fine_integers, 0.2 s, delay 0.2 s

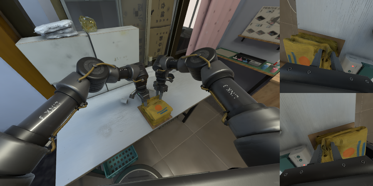R 614 -205 99, -20 2 -98, -89 -42 17, 29. L 558 -83 99, -11 -17 -98, 90 39 -17, 28. Base. Camera 131 -8 651, 70 -7 -71, -9 -100 0
61448,-20498,9904,25595,-16396,-2739,2860,55839,-8290,9891,-17030,-26137,3169,2802,0,0,0

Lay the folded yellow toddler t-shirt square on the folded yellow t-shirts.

62197,-20213,10078,25986,-16627,-2429,3458,56562,-7965,10063,-17106,-26438,2563,3400,3,0,0
